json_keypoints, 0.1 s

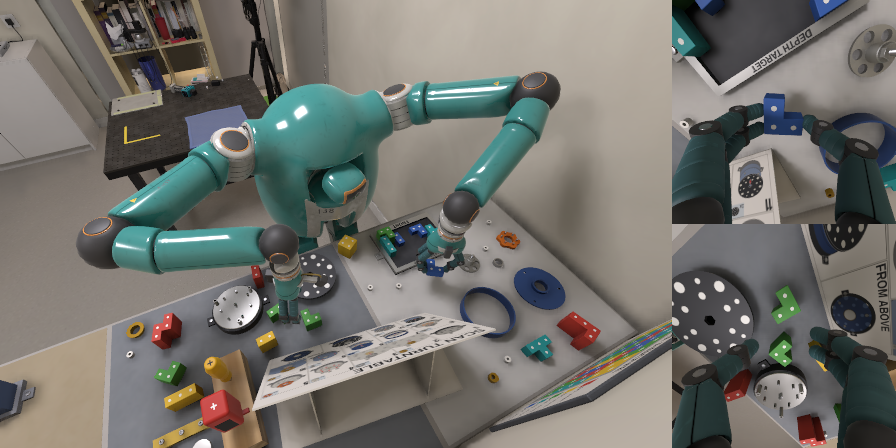R 356 -214 112, 1 0 -100, 88 -48 1, 56, tips 0 -37 146, 12 36 147, -12 36 147. L 400 171 76, 1 0 -100, 54 84 0, 39, tips 0 28 145, 12 -28 146, -12 -28 146. Base. Camera 697 -246 787, -59 25 -76, 41 91 -2
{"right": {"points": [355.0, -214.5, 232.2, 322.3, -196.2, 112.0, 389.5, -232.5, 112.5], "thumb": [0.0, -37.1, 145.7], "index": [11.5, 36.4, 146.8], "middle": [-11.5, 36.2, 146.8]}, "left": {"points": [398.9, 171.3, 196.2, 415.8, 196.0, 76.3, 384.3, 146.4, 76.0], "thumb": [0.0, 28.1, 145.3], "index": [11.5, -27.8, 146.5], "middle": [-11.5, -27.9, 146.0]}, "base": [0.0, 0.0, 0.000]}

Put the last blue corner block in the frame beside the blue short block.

{"right": {"points": [354.8, -214.5, 232.5, 321.9, -196.1, 112.3, 389.6, -232.7, 112.8], "thumb": [0.0, -38.2, 145.7], "index": [11.5, 36.1, 146.9], "middle": [-11.5, 37.1, 146.9]}, "left": {"points": [392.1, 183.3, 223.3, 409.5, 197.7, 103.4, 376.0, 169.0, 103.2], "thumb": [0.0, 17.8, 142.7], "index": [11.5, -18.8, 144.5], "middle": [-11.5, -20.7, 144.7]}, "base": [-0.3, -0.2, 0.000]}
